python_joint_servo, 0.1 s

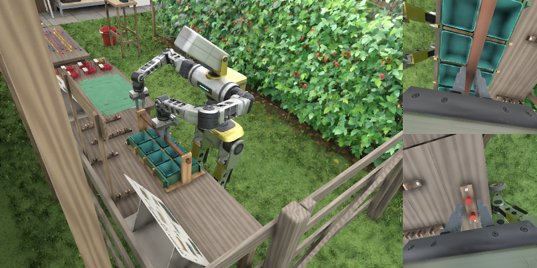R joints 112 107 -124 123 -102 82 -68, 265 -436 83, 0 0 -100, -100 4 0, 32. L joints 103 17 -102 106 100 -79 -6, 371 10 170, 0 0 -100, 100 -4 0, 17. Torso joints 466. Base. Camera 993 1015 1105, -52 -60 -61, -78 63 4
right.servo_j([1.956, 1.864, -2.169, 2.150, -1.785, 1.440, -1.195])
right.gripper.move(0.032)
left.servo_j([1.797, 0.295, -1.783, 1.843, 1.745, -1.379, -0.106])
left.gripper.move(0.017)
torso.move(0.466)
base.move(0.000, 0.000, 0.000)

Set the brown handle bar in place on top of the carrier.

left.servo_j([1.798, 0.312, -1.783, 1.854, 1.744, -1.382, -0.111])
left.gripper.move(0.000)
